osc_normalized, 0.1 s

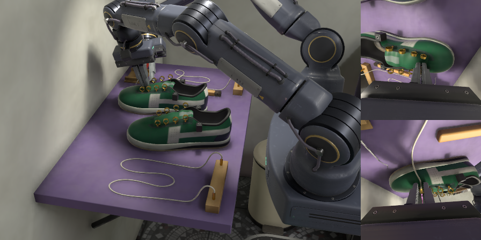R 552 -176 72, -21 70 -68, -97 -8 22, 13. L 551 -133 85, -19 -17 -97, 97 8 -21, 2. Base. Camera 210 913 645, 18 -82 -54, -98 -22 0

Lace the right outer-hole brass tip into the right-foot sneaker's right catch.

[0.006, -0.023, 0.024, 0.000, 0.000, 0.000, 0.77, 0.004, 0.021, 0.012, 0.079, 0.012, -0.025, 1.00, 0.000, 0.000, 0.000]
